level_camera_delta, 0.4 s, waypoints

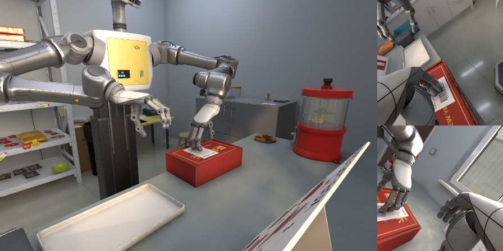R -104 172 624, 39 92 -11, 88 -40 -24, 69, tips 12 9 134, 25 93 135, 7 94 135, -12 94 132. L 54 268 778, 11 98 17, 68 -20 70, 74, tips 11 -5 134, 25 -97 135, 7 -94 135, -12 -97 131. Base. Camera 1165, 0 25 97, 100 0 0

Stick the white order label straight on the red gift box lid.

R501500499500500500501t500500500i500500500m500499500r500500500 L507506497502499499505t500499500i500499500m497491502r500500500 B500500500
